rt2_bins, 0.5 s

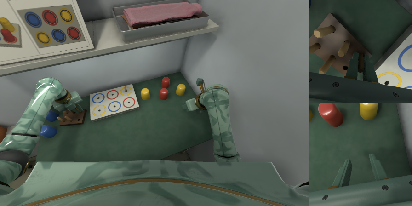R 420 -180 101, 39 15 -91, 35 -94 0, 40. L 422 432 40, 0 0 -100, 63 -77 1, 11. Base. Head 0 58. Camera 119 0 606, 53 0 -85, 0 -100 0

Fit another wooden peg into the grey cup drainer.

0 128 128 128 128 128 128 161 128 128 135 128 128 128 255 128 128 128 128 128
